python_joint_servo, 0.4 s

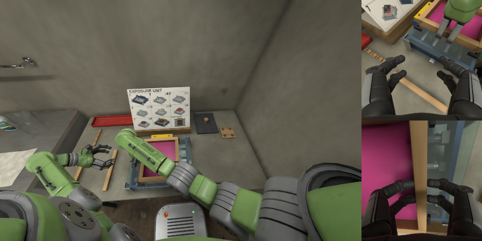R joints -52 20 37 39 41 -125 6, 407 197 107, 0 -8 -100, 1 100 -8, 15, tips 18 -16 130, 18 16 130, -18 16 130, -18 -16 130. L joints 54 -21 95 11 88 -129 26, 416 377 170, 35 -61 -71, -86 -50 0, 70, tips 19 43 147, 18 -43 146, -18 -43 146, -18 43 146. Torso joints 812. Base. Camera 109 -3 833, 63 -5 -78, -8 -100 0
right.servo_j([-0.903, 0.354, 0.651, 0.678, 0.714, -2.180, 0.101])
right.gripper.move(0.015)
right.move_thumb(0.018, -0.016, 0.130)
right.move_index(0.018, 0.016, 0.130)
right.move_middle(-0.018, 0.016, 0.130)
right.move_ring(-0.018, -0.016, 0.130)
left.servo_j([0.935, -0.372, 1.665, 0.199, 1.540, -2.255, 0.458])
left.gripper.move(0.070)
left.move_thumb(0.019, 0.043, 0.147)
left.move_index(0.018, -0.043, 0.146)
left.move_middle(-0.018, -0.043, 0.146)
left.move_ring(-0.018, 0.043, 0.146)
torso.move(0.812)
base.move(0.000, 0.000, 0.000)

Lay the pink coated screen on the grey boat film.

right.servo_j([-0.905, 0.373, 0.610, 0.667, 0.682, -2.136, 0.077])
right.gripper.move(0.001)
right.move_thumb(0.018, 0.007, 0.112)
right.move_index(0.018, -0.019, 0.099)
right.move_middle(-0.018, -0.019, 0.098)
right.move_ring(-0.018, 0.019, 0.102)
left.move_index(0.018, -0.042, 0.146)
left.move_middle(-0.018, -0.042, 0.146)
left.move_ring(-0.018, 0.044, 0.146)
